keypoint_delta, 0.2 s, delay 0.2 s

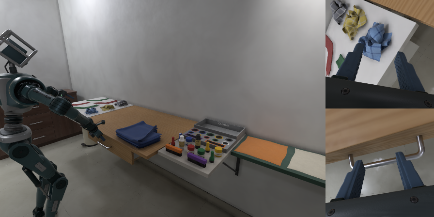R -485 596 1213, 19 82 54, 73 24 -64, 49. L -919 400 1659, 67 58 47, -19 74 -65, 49. Base. Camera 1403, 0 29 96, 100 1 0

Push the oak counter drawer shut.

R490468485489503500502507489 L500500500498506494501494505 B500500500
